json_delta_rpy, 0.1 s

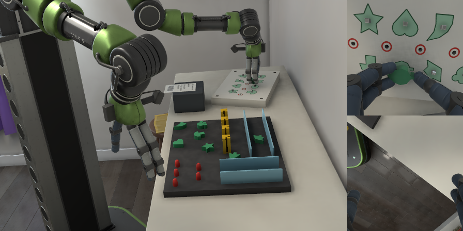R 665 -123 214, 0 0 -100, 100 0 0, 126, tips 0 -75 146, 12 74 147, -12 74 147. L 300 653 64, 2 -3 -100, -48 88 -3, 24, tips 0 20 144, 12 -21 146, -12 -21 146. Base. Camera 1334 -499 656, -73 53 -42, 63 77 -11

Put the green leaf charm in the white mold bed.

{"left": {"position": {"x": 0.3, "y": 0.0, "z": -1.7}, "grip": 0.07}}
